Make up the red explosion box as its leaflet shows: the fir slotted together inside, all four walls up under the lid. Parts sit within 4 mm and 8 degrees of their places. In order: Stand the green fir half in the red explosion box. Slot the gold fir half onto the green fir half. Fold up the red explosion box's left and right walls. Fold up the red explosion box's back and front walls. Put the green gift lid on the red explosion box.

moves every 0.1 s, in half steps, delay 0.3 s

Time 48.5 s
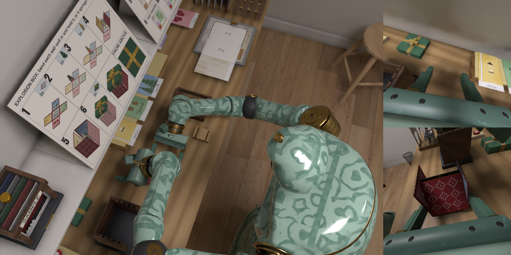C562 R483808370472554421406501533088e565801430 L447791361425563520527501596062e483732282

L400522493499504490500
L402518475499508492500
L411514453501510496500
L426512435501510497500
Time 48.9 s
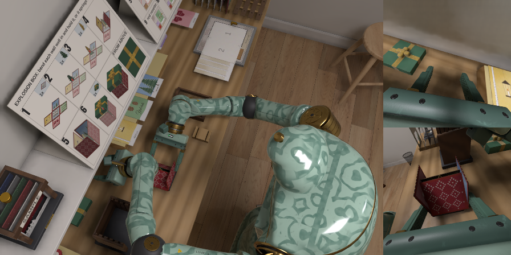C562 R483808370472554421406501533088e566801430 L427800365424562520526501597062e481743286

L444508420500510500500e496508436
L460504412501512502500e498502422
L481500416499512498500e502494423
L497500425497510492500e507494430
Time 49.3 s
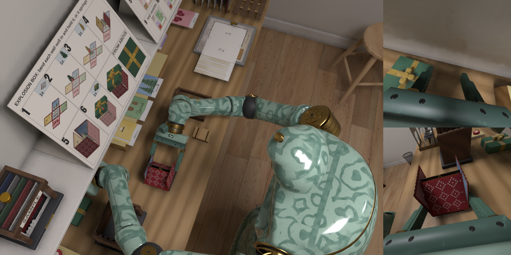C562 R483808370472554421406501533088e566801430 L408804356428566523531500595062e480749281

L503498454
L502498482
hold
hold
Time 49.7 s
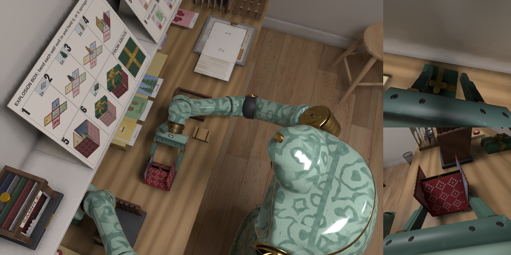C562 R483808370472554421406501533088e565801430 L403805339432567528539501592062e480748265

L502504499499500496500
L504512499497502492495
L508522497495502487500
L509528495492502484500
